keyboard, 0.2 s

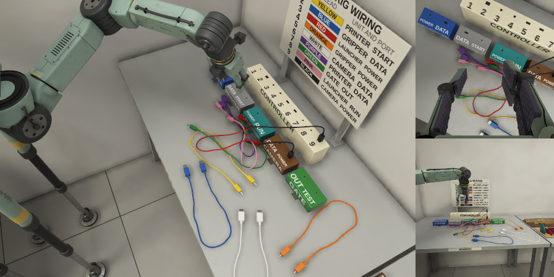R 76 669 682, 25 92 31, 78 0 -62, 56. Base. Camera 896, 0 82 57, 100 0 0

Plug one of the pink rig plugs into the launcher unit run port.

> d2 f7 w1 k2 q21 j1
